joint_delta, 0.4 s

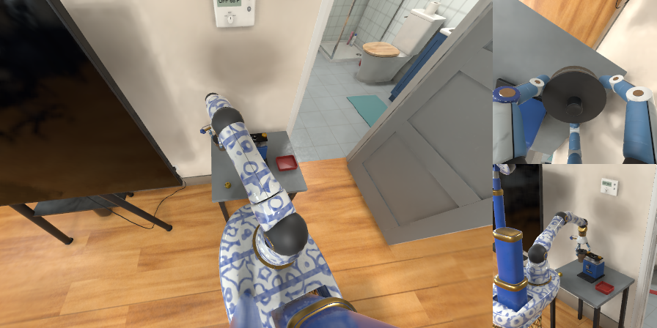R joints -11 64 -15 56 15 62 9, 675 44 763, -1 0 -100, 98 -22 -1, 85, tips 0 -51 147, 42 25 146, -45 26 147. Torso joints 465. Base. Camera 7 127 1477, 52 -19 -83, -34 -94 0

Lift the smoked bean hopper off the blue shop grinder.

R501514503501502482499485t500520497i474485493m527485494 B500500500
